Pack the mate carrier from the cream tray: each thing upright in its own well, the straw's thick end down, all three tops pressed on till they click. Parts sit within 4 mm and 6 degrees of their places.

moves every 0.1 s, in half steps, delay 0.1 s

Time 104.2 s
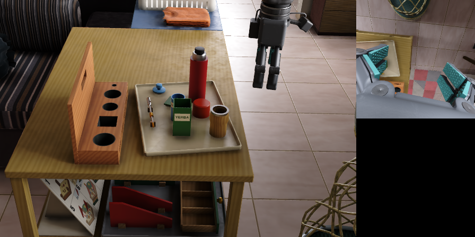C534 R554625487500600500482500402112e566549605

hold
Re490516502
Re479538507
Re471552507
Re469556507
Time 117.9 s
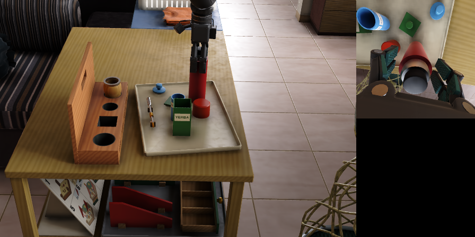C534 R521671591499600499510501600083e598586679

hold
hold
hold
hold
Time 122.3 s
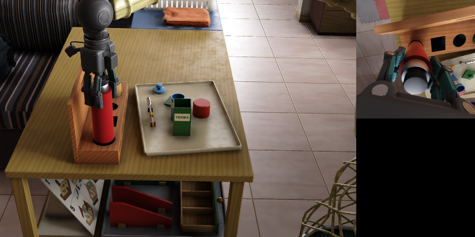C534 R453660515499600499542501591056e546588590

R502520500
R502526500
R500530500
R500528498
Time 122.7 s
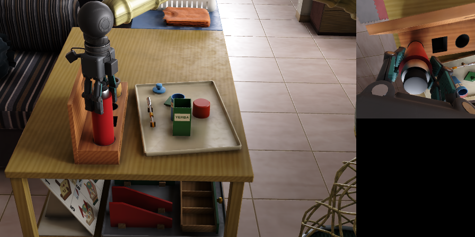C534 R453665515499600500542501591056e545592590

R501522498
R502516500
hold
hold
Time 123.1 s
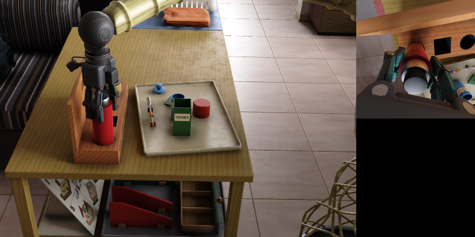C534 R453670515499600499542501591056e545593590

hold
R502500500500500500517
hold
hold
hold
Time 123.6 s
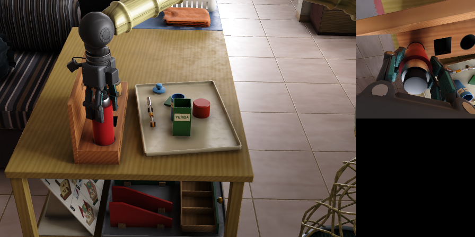C534 R453670515499600499542501591056e545593591

R500502500
hold
R500500500
hold
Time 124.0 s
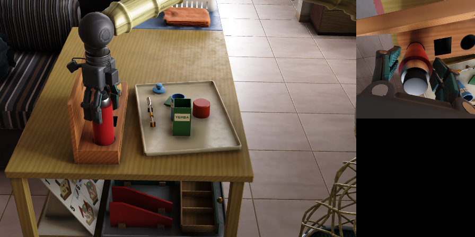C534 R453670515499600499542501591073e545594591

hold
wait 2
R500480500
R500458500
R502428500
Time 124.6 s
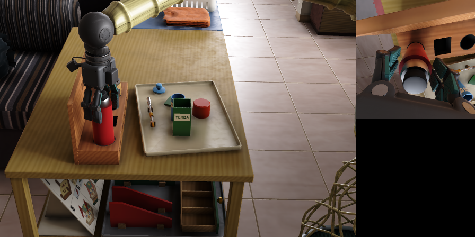C534 R452667515499600499542501591073e545591591

R505412503500502500500
R523418519500508500500
R546438538500516498500
R563466555500526498500
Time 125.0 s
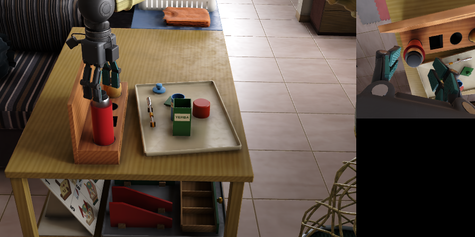C534 R456651518499600499546501589073e549580598

R570490561500534498500
R575504562500536498500e535470594
R575508562501536498496e538474590
R575510562501536498500
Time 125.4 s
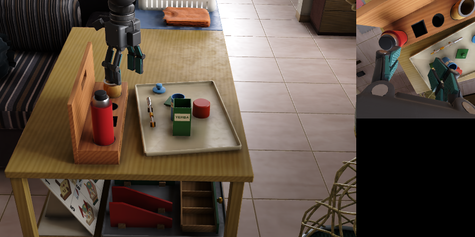C534 R472648531499600499567501574073e557572618

R575514562500536498500
R574522560500536498500
R574528560500536498500
R569536557500536498500
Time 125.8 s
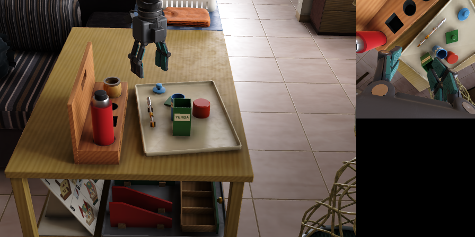C534 R488652545499600499585501553069e567567635

R565546554501536498500
R557558548501536498500
R549568540500534498500
R533568527500526498500e506522525
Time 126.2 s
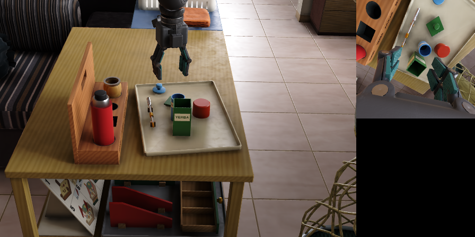C534 R501663556499600500596501528069e574567645

R518560514501516498500e495526512
R507546504502508500500
R502530501500504500500
R502514501
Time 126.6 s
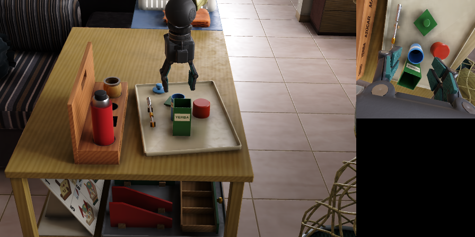C534 R505675559500600500599500517069e573571647

hold
hold
hold
hold
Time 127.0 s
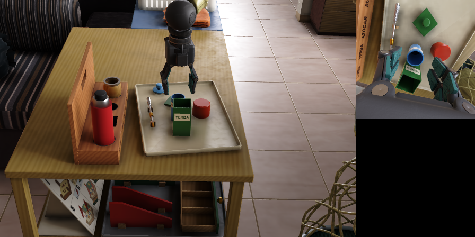C534 R505676559500600500599500517069e573572647

R500516500
R500534498
R500546498
R500548500
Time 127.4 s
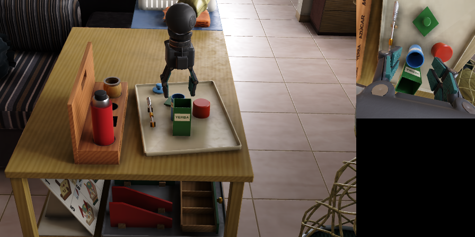C534 R505681559500600500599500517069e571574646

R502540500
R502528500
hold
R500502498
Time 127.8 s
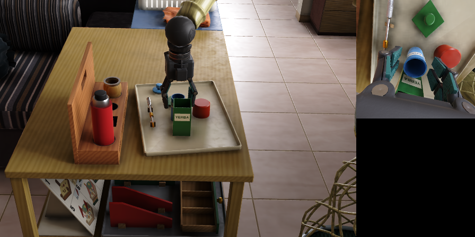C534 R505689559500600500599500517069e569577646

R500498498500500500470
hold
hold
hold
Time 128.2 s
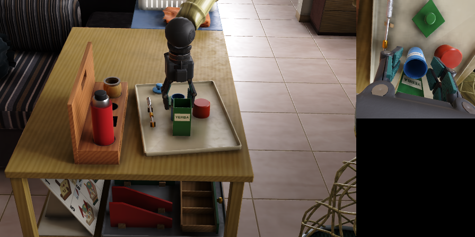C534 R505689559500600500599500517044e569577645

hold
hold
R500480500500500500496
R498456500
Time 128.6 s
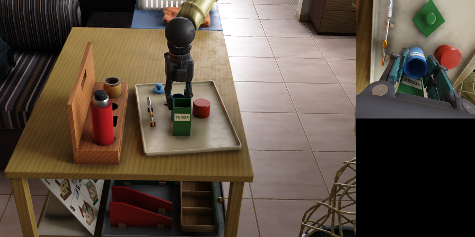C534 R505688559500600500599500517042e569577646

R485430499500502502500
R469416499500506500500
R440422498500508500500
R417442497502508500500e480498468
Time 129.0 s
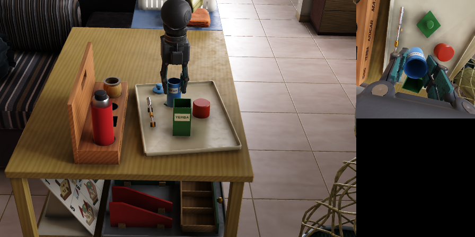C534 R498671559500600499599501513042e571570644

R403462497502508500500
R396476496500508500500
R394486497500510502500
R394494497501510504500
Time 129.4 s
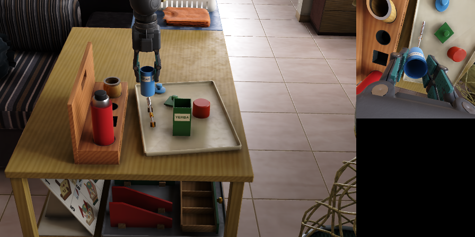C534 R475664559501600500600499506042e563574633

R395508499501508504500
R401520499500508502500
R425538497500506502500
R454548497503504503500
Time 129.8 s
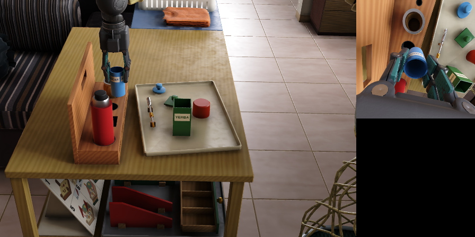C534 R454669558501600500600499500042e554584620

R479544499
R494530501
R500516500
R500506500
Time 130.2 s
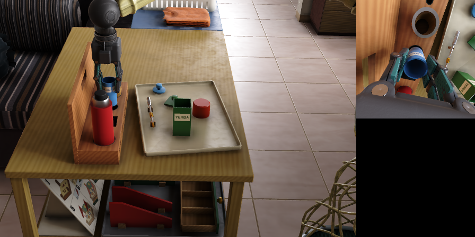C534 R452676558500600501600500500042e552588617

hold
hold
R502502500
R502506500
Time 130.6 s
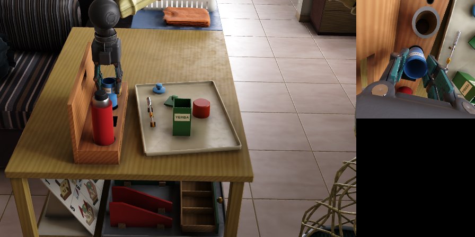C534 R452676558500600501600500500042e552588617

R500512500
R500518500
R500524500
R500528500
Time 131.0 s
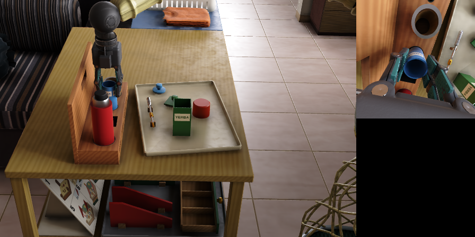C534 R452680558500600501600500500042e551590617

R500530498
R500530498
R500526500
R502518500
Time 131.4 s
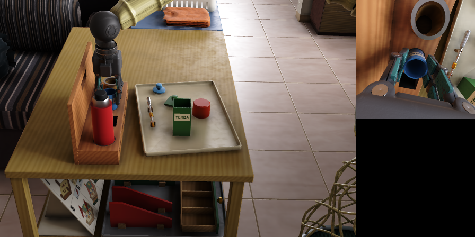C534 R451687558500600501600500500042e550594616

hold
hold
R500502500
hold
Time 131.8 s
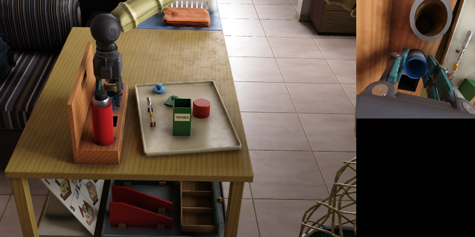C534 R452688558499600501600501500042e550594617

R500502500500500500517
hold
hold
hold
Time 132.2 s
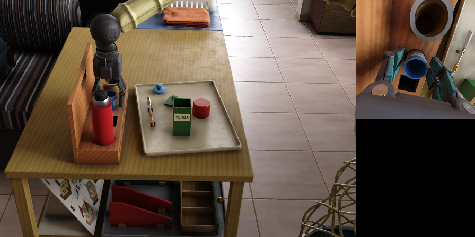C534 R452688558500600501600500500059e550594617

hold
hold
R500478498
R501454498
R514426497
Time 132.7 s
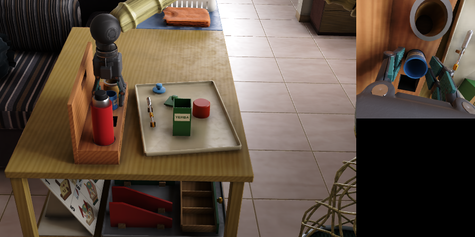C534 R451685558500600501600500500059e551592617

R529412493
R556418484
R579436477500500498500
R594456473
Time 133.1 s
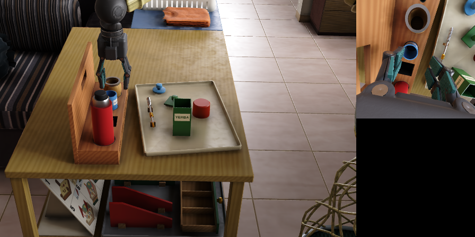C534 R461668556499600501600501500059e557577623

R602472471498498499521
R606484470e535462541
R606492470e531468534
R606500470e529470526
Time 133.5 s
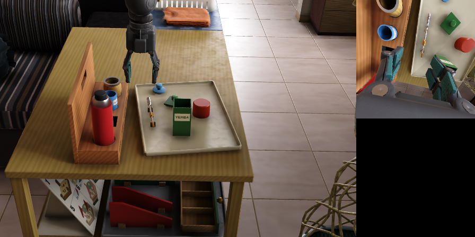C534 R483662549499600500600501500080e565567632

R604508469e524476521
R590522474
R571538481
R542544488
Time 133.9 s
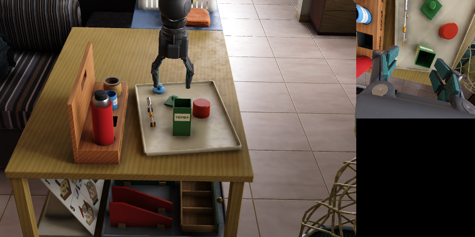C534 R504665543499600500600501501080e569563635

R519538493
R505522497
hold
R502500500
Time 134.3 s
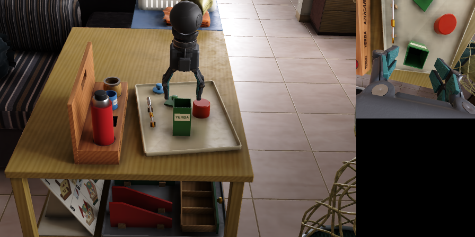C534 R508671542500600500600500500080e568565635

hold
R500502500
R500516500
R502534500
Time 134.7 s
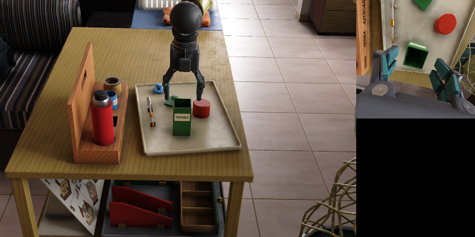C534 R508672542500600500600500501080e568566635

R501550498
R500556498500498500500
R500544500
R500528500
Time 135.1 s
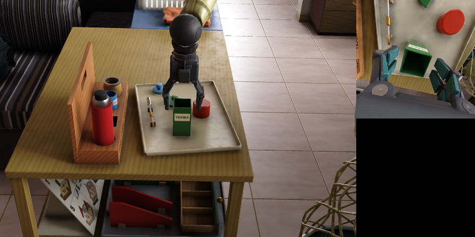C534 R508683542500600500600500501080e565571633

R500512500
R500502500
hold
R500498500500500500471
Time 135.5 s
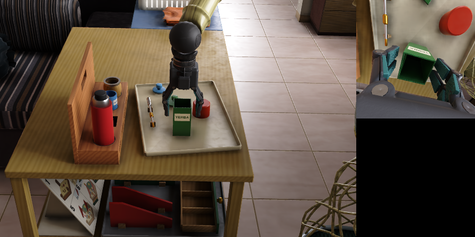C534 R508685542500600500600500501080e564571633

R500500500
hold
hold
R502500500500500500495
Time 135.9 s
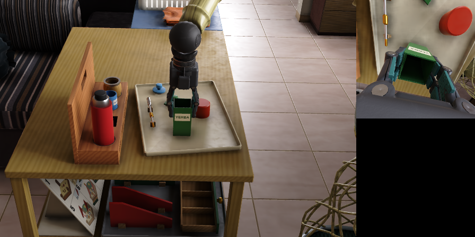C534 R508685542500600499600500501054e564572633

hold
hold
hold
R500478500
R496454499
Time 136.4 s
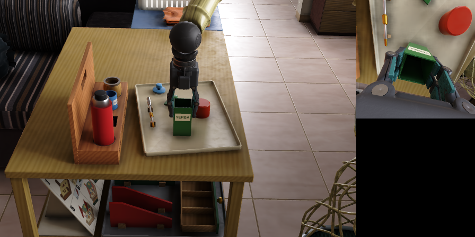C534 R509685542500600500600500501053e565571633

R483428498e514478505
R464416496
R435424495
R414442492
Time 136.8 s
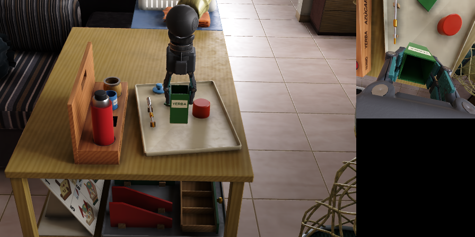C534 R502669542500600499600500501053e566566632

R401462491
R395476490500498502500
R391486491
R390496489
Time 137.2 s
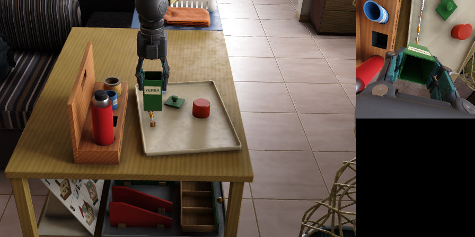C534 R480661540501600499600499502053e559571621

R392506489
R399520489502498501500
R422536492
R447548494
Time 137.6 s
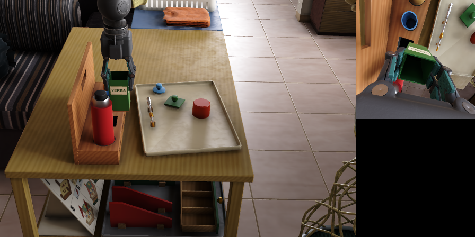C534 R457663538502600500600498503053e551582606

R473544498
R492534500
R500518500
hold
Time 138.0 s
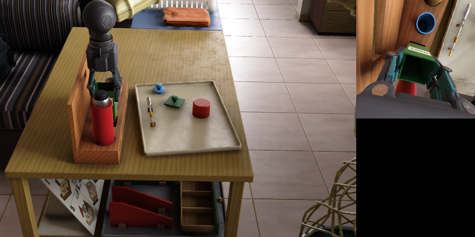C534 R452672538500600500600500503053e549587604

hold
hold
R500502500
R500506500
R500514500
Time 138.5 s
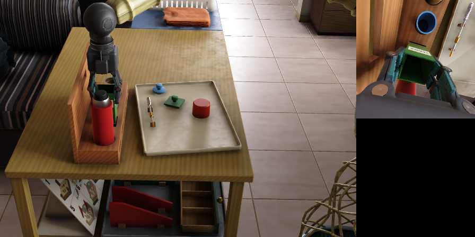C534 R452673538500600500600500503053e548587604

R500518500
R500524500
R500528500
R502530500
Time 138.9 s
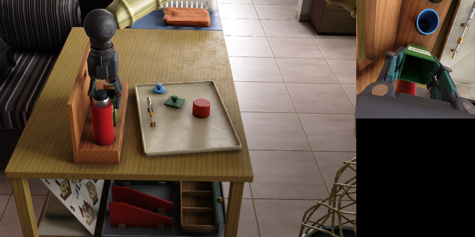C534 R452678538500600500600500503053e548590603

R502528500
R500524500
R500518498
hold
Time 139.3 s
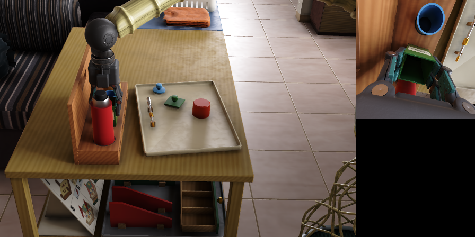C534 R452684538500600500600500503053e547593603

R502502500
hold
R500502500
R500502500500500500516
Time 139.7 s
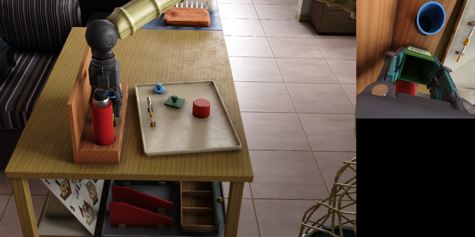C534 R452684538500600500600500503053e547593603

hold
hold
hold
hold
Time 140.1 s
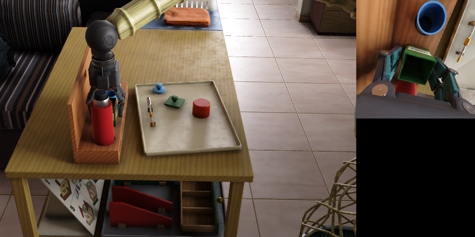C534 R452684538500600500600500503070e547593603

hold
R500482500
R500460500
R505432503506498501500
R510418506513496503500
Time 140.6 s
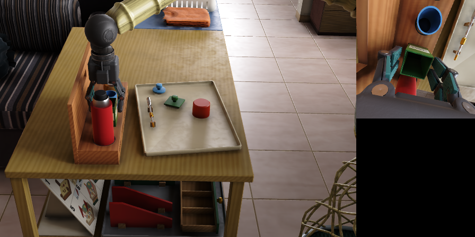C534 R452676538500600502600500504070e548588603

R521424511524496505500
R534444521532496505500
R544466530536496504500
R554484536536496504470
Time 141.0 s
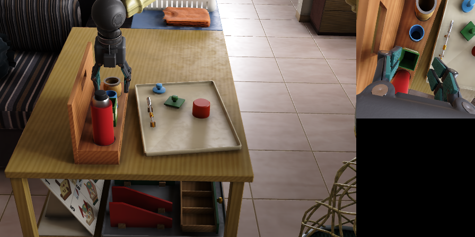C534 R459663543495597523600503507070e553573601

R560498537536494504500e517452492
R560508537536494504500
R558520535535496502500
R555526532537496501500
